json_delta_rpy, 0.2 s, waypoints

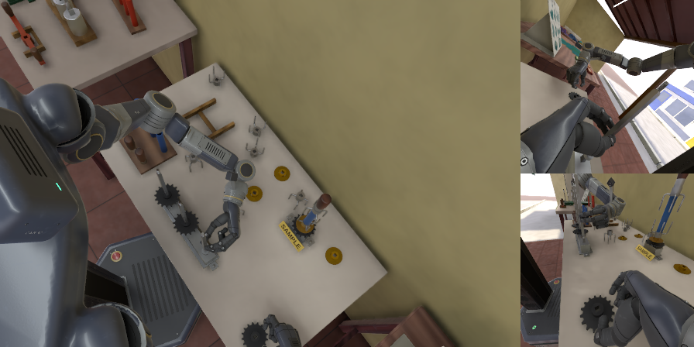R 367 -308 788, -51 20 -84, 35 94 0, 25, tips 17 19 106, 17 75 107, 6 44 74, -10 40 66, -21 39 60. L 290 -22 887, -93 -32 -20, -32 95 -5, 5, tips 15 -36 124, 24 -56 125, 6 -56 125, -10 -43 56, -21 -39 55. Base. Camera 255 -244 1946, 22 33 -92, 94 -33 10

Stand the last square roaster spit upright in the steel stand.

{"right": {"position": {"x": 0.0, "y": -0.2, "z": -0.1}, "rotation": {"roll": -0.3, "pitch": -0.1, "yaw": 0.1}, "grip": 0.27, "thumb": {"thumb_x": 0.2, "thumb_y": -0.8, "thumb_z": 0.7}, "index": {"index_x": 0.0, "index_y": 0.0, "index_z": -0.1}, "middle": {"middle_x": 0.0, "middle_y": -0.3, "middle_z": -0.2}, "ring": {"ring_x": -0.1, "ring_y": 0.4, "ring_z": -0.6}, "little": {"little_x": 0.3, "little_y": 0.0, "little_z": 0.0}}, "left": {"position": {"x": -0.5, "y": -0.4, "z": -19.8}, "rotation": {"roll": 0.1, "pitch": 0.6, "yaw": 0.0}, "grip": 0.00, "thumb": {"thumb_x": 0.8, "thumb_y": -16.2, "thumb_z": -6.0}, "index": {"index_x": -1.7, "index_y": 7.0, "index_z": -2.6}, "middle": {"middle_x": -0.5, "middle_y": 9.7, "middle_z": -4.8}, "ring": {"ring_x": -0.5, "ring_y": 0.5, "ring_z": -0.3}, "little": {"little_x": 0.6, "little_y": 0.0, "little_z": 0.4}}, "base": {"forward": 0.2, "left": -0.4, "turn_left": 0.0}}
